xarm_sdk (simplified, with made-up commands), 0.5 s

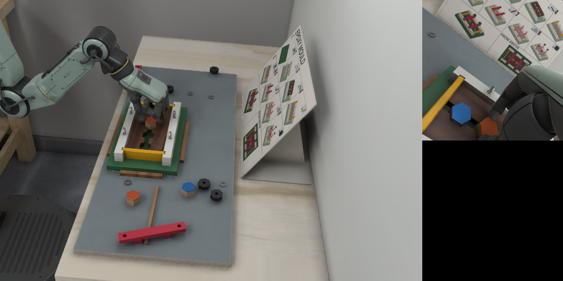R 562 -72 79, 0 0 -100, 100 -7 0, 14, tips 20 33 149, 20 78 150, 8 54 76, -13 51 68. Base. Camera 681 -1146 892, 4 77 -64, 100 0 7
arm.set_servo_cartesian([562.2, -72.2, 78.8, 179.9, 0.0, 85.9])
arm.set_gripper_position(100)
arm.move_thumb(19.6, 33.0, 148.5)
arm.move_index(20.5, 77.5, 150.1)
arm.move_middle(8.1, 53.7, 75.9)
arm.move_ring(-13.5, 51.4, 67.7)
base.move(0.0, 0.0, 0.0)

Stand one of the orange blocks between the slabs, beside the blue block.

arm.set_servo_cartesian([562.7, -72.5, 73.8, 180.0, 0.0, 85.4])
arm.set_gripper_position(92)
arm.move_thumb(19.6, 31.8, 148.6)
arm.move_index(20.5, 78.5, 150.1)
arm.move_middle(8.1, 53.0, 76.5)
arm.move_ring(-13.5, 51.4, 67.6)
base.move(0.1, 0.0, 0.0)
